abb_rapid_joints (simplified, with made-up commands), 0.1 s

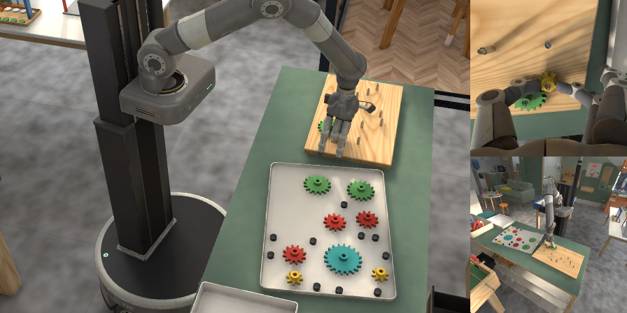R joints -14 50 22 96 -42 47 127, 559 279 38, 0 -4 -100, 5 -100 4, 26, tips 0 -26 157, 30 99 174, 0 23 160, -30 99 174. Torso joints 794. Base. Camera 950 -1252 1350, -34 66 -67, 89 46 0
MoveAbsJ [-13.6,50.4,22.2,96.2,-42.3,47.3,127.0], v10, fine, tool0;
g_MoveTo 26.1;
Set_thumb [0.0,-26.1,157.5];
Set_index [30.3,98.6,173.9];
Set_middle [0.0,23.3,160.0];
Set_ring [-30.3,98.6,173.9];
Set_torso [794.1];
Set_base [0.0,0.0,0.0];

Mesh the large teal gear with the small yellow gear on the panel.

MoveAbsJ [-13.2,48.9,22.6,96.5,-41.9,48.6,125.9], v60, fine, tool0;
g_MoveTo 27.3;
Set_thumb [0.0,-26.7,157.6];
Set_index [30.3,115.6,163.9];
Set_middle [0.0,24.0,160.0];
Set_ring [-30.3,115.6,163.9];
Set_base [0.1,0.0,0.0];
